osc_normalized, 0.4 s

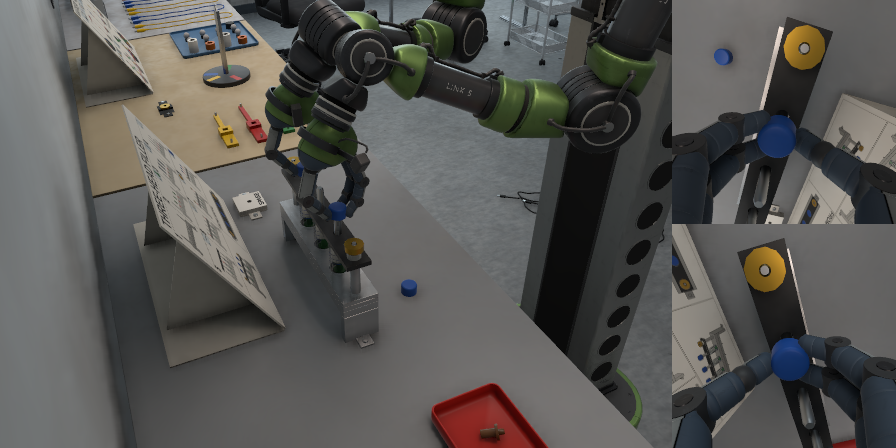R 526 -69 1002, -5 0 -100, -98 20 4, 15, tips 0 -15 143, 12 19 145, -12 17 145. L 527 71 1002, -4 1 -100, 99 16 -3, 15, tips 0 14 143, 12 -18 146, -12 -18 146. Base. Camera 817 795 1549, -30 -75 -59, -91 40 -5

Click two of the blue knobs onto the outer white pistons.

[-0.004, 0.001, 0.024, 0.000, 0.000, 0.000, 1.00, 0.000, 0.000, 0.000, 0.000, 0.000, 0.000, 0.000, 0.000, 0.000, 0.001, -0.003, 0.020, 0.000, 0.000, 0.000, 0.99, 0.000, 0.000, 0.000, 0.000, 0.000, 0.000, 0.000, 0.000, 0.000, 0.000, 0.000, 0.000]
